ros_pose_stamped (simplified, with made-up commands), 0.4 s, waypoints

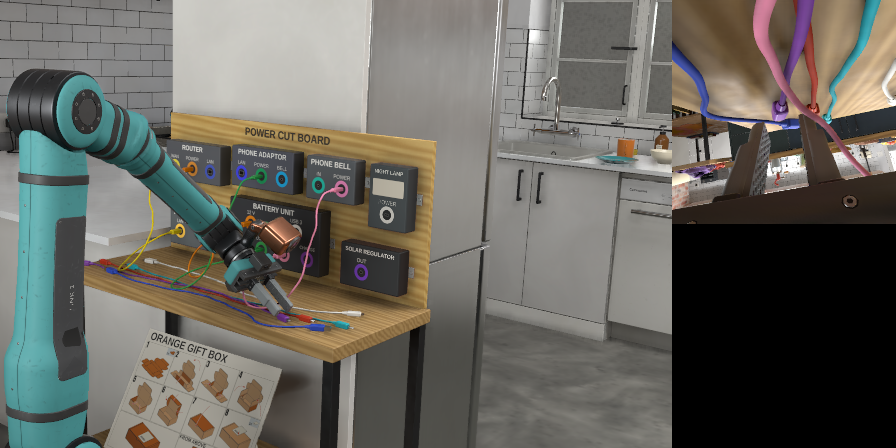R 560 15 28, 11 -80 -58, 99 14 0, 26. Camera -525 -1259 545, 68 70 -20, 72 -69 4
pose: {position: {x: 0.5599, y: 0.0150, z: 0.0275}, orientation: {x: 0.584, y: 0.671, z: -0.299, w: 0.345}}
gripper: {position: 0.0261}

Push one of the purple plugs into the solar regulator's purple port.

pose: {position: {x: 0.5600, y: 0.0137, z: 0.0153}, orientation: {x: 0.583, y: 0.669, z: -0.301, w: 0.349}}
